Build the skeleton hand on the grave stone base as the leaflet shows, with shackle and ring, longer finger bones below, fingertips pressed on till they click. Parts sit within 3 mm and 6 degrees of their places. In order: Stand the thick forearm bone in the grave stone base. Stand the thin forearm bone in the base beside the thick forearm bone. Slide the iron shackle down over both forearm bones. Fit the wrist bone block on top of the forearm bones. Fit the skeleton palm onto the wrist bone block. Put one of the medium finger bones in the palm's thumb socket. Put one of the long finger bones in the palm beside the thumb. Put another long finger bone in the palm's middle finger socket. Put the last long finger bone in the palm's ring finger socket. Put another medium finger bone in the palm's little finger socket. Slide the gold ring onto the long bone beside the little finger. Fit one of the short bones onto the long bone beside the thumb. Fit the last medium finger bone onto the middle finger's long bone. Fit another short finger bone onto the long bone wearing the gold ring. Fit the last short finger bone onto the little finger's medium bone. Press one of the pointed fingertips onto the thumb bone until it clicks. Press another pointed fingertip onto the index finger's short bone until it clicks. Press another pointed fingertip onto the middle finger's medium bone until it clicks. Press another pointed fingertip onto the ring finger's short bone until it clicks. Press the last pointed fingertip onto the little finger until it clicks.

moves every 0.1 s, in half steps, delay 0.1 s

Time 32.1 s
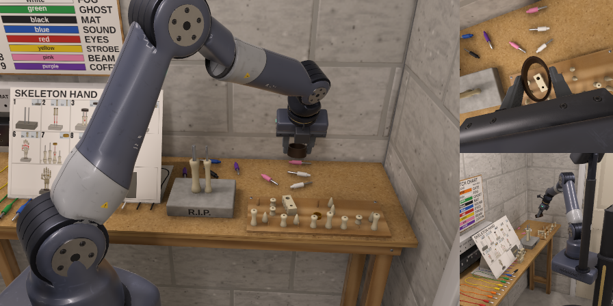C530 R540623475500590543600500500045e480530406

R419476504499428502500
R419478504503428503500
R415480505505426506500
R411480504508428509500
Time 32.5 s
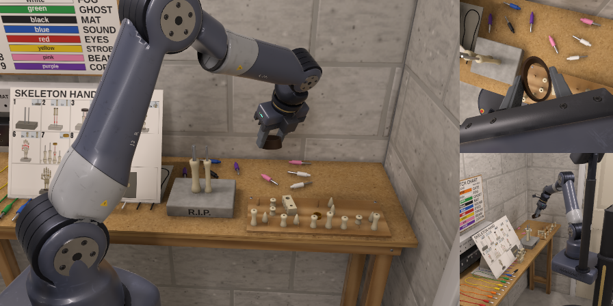C530 R523618476477590538586500552045e477529407

R411480504512430514500
R405482502512432521500
R399484502509432524500
R399488502507438523500
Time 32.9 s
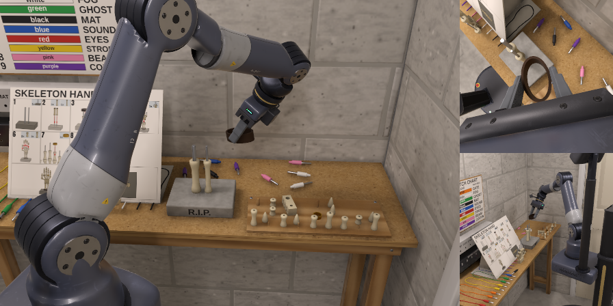C530 R504614477452584526548500588045e475530411

R406494500506446523500
R425502500503462516500
R452510500501480509500
R475510499499492504500
